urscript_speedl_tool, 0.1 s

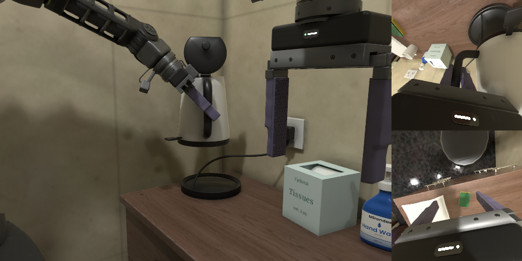R 136 88 344, 0 100 0, -55 0 83, 110. L 46 98 820, 69 72 -2, -4 6 100, 23. Camera 1155, 0 17 99, 100 0 0

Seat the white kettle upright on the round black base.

speedl(in_tool([0.000, 0.000, 0.000, 0.00, 0.00, 0.00]), a=5) # right
rq_move(0) # right
speedl(in_tool([0.113, 0.085, 0.050, 0.24, 0.00, 0.21]), a=5) # left
rq_move(254) # left
